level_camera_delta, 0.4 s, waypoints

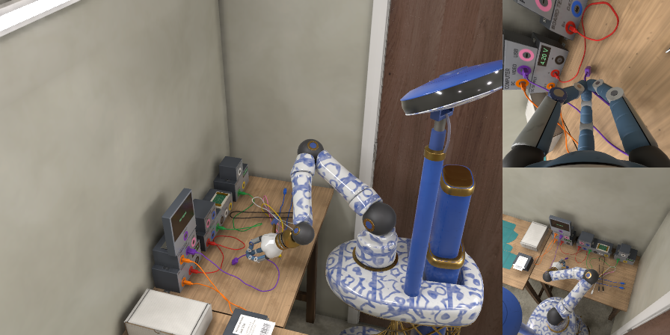R -58 1271 1417, -72 60 33, 55 80 -26, 0, tips 0 -4 148, 6 4 149, -6 4 149. Base. Camera 2189, -2 54 84, 100 4 0

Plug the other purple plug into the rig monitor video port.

R517547496497500493511t500515492i480488487m519488487 B500500500
